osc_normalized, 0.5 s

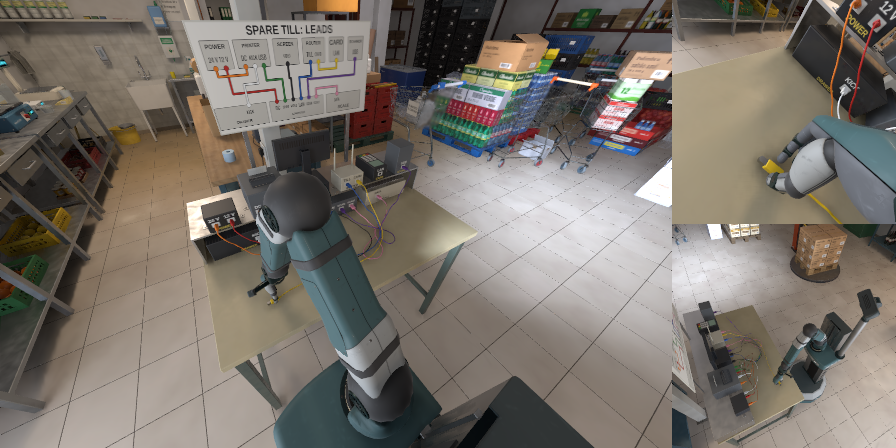R 490 79 25, -25 5 -97, 97 2 -25, 9, tips 15 30 125, 15 64 125, 6 44 74. Base. Head -34 42. Camera 10 127 766, 62 -41 -67, -55 -83 0

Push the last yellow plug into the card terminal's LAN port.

[0.050, 0.000, -0.025, -0.013, 0.060, 0.012, 0.82, 0.000, 0.000, 0.000, 0.000, 0.000, 0.000, 0.000, 0.000, 0.000, 0.000, 0.000, 0.000, 0.000, 0.000]
